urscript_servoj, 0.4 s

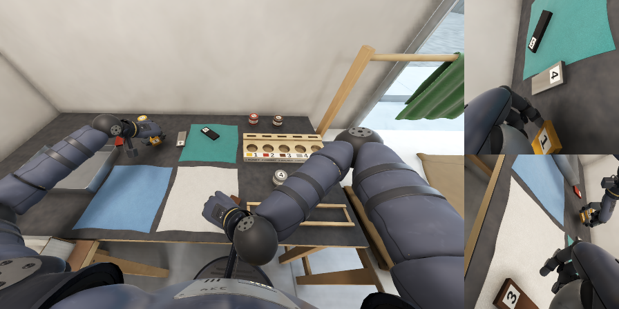R joints 81 9 -106 142 -153 91 -122, 290 47 921, 40 -15 -91, 36 93 1, 38, tips 15 10 125, 16 83 126, 6 44 74, -10 40 66, -22 39 59. L joints 35 64 -36 98 66 -51 -32, 586 388 902, 31 29 -91, -68 73 0, 22, tips 15 -22 124, 15 -73 125, 6 -45 63, -10 -43 56, -22 -42 51. Torso joints 685. Base. Head 5 50. Camera 127 7 1392, 64 6 -77, 9 -100 0
servoj([1.4110, 0.1602, -1.8471, 2.4860, -2.6700, 1.5940, -2.1254]) # right
rq_move(153) # right
set_thumb([0.015, 0.010, 0.125]) # right
set_index([0.016, 0.083, 0.126]) # right
set_middle([0.006, 0.044, 0.074]) # right
set_ring([-0.010, 0.040, 0.066]) # right
set_little([-0.022, 0.039, 0.059]) # right
servoj([0.6083, 1.1227, -0.6289, 1.7090, 1.1450, -0.8886, -0.5626]) # left
rq_move(197) # left
set_thumb([0.015, -0.022, 0.124]) # left
set_index([0.015, -0.073, 0.125]) # left
set_middle([0.006, -0.045, 0.063]) # left
set_ring([-0.010, -0.043, 0.056]) # left
set_little([-0.022, -0.042, 0.051]) # left
set_torso([0.685])
set_base([0.000, 0.000, 0.0000])
set_head([0.0862, 0.8711])

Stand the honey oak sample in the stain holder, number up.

set_index([0.015, 0.083, 0.126]) # right
set_middle([0.006, 0.044, 0.075]) # right
set_ring([-0.010, 0.040, 0.067]) # right
set_little([-0.021, 0.039, 0.059]) # right
servoj([0.6352, 1.1327, -0.6188, 1.7234, 1.1622, -0.9250, -0.5588]) # left
rq_move(238) # left
set_thumb([0.015, -0.028, 0.123]) # left
set_index([0.016, -0.066, 0.124]) # left
set_little([-0.021, -0.042, 0.051]) # left
set_head([0.0880, 0.8716])
